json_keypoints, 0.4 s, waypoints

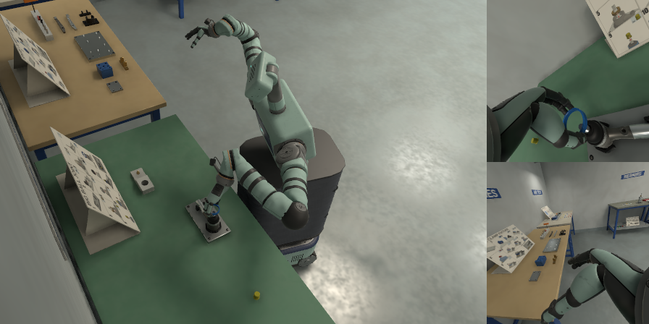R 358 -460 1148, 78 9 -62, 1 -99 -13, 81, tips 13 -10 103, 18 89 104, 3 90 105. L 454 322 958, 2 1 -100, -72 -70 -2, 41, tips 13 -9 104, 21 -62 105, 5 -64 105. Base. Camera 717 1206 2235, -25 -62 -74, -95 30 8
{"right": {"points": [263.7, -470.6, 1221.8, 356.9, -410.2, 1154.0, 358.1, -510.0, 1141.3], "thumb": [12.6, -10.3, 103.3], "index": [17.8, 89.0, 104.3], "middle": [3.4, 89.6, 105.3]}, "left": {"points": [452.4, 320.7, 1078.1, 432.6, 300.3, 957.6, 476.2, 342.9, 958.6], "thumb": [12.7, -9.5, 104.2], "index": [20.7, -62.4, 105.3], "middle": [5.3, -63.7, 104.9]}, "base": [0.0, 0.0, 0.000]}

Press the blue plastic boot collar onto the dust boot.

{"right": {"points": [264.3, -470.1, 1221.9, 357.4, -409.8, 1154.0, 358.6, -509.6, 1141.4]}, "left": {"points": [450.4, 320.2, 1076.9, 434.9, 304.4, 956.7, 467.5, 336.8, 957.1], "thumb": [13.2, -17.9, 103.5], "index": [20.0, -57.8, 104.5], "middle": [5.2, -61.0, 104.1]}, "base": [0.0, 0.1, 0.000]}
